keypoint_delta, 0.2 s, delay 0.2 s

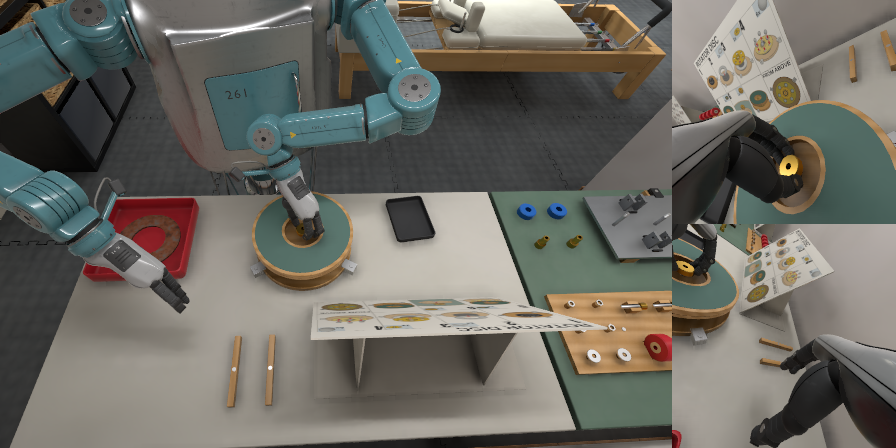R -296 592 252, 0 100 0, 84 0 -54, 84, tips 15 -3 124, 21 93 128, 4 98 125. L -54 647 424, -1 100 -1, -71 0 70, 24, tips 15 -28 124, 24 -67 125, 6 -67 125. Base. Camera 736, 3 83 56, 100 -3 0

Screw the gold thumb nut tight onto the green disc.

R500500500496500503503500498t500500500i500504498m500500500 L500500500516500494484500507t501489497i499505499m500505498 B500500500
